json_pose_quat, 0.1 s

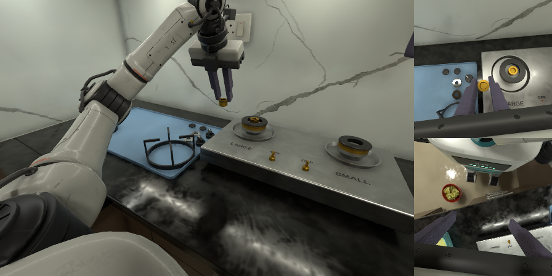R 304 27 353, 0 0 -100, 0 100 0, 128. L 503 501 191, 43 23 -87, 46 -89 -1, 27. Base. Head 54 29. Camera 124 73 353, 52 71 -48, 81 -59 0
{"right": {"position": [0.304, 0.027, 0.353], "rotation": [0.001, 0.001, 1.000, 0.001], "gripper": 0.128}, "left": {"position": [0.503, 0.501, 0.191], "rotation": [0.063, -0.941, -0.229, -0.243], "gripper": 0.027}, "base": [0.000, 0.000, 0.000], "head": [0.938, 0.501]}

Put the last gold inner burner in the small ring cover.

{"right": {"rotation": [0.001, 0.001, 1.000, 0.002]}, "left": {"position": [0.529, 0.456, 0.192], "rotation": [0.045, -0.952, -0.172, -0.249], "gripper": 0.000}, "head": [0.936, 0.501]}
